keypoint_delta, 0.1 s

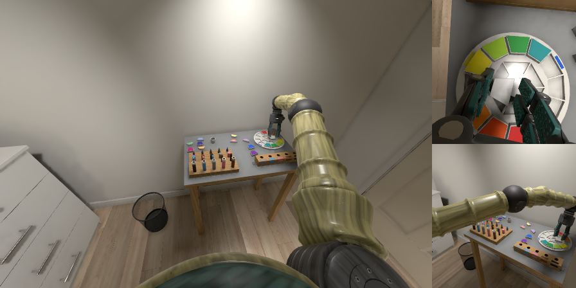R 429 611 888, -5 92 -38, -99 0 11, 44. Camera 666, 0 62 78, 100 0 0

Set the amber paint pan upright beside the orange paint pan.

R500511501501499500501499500
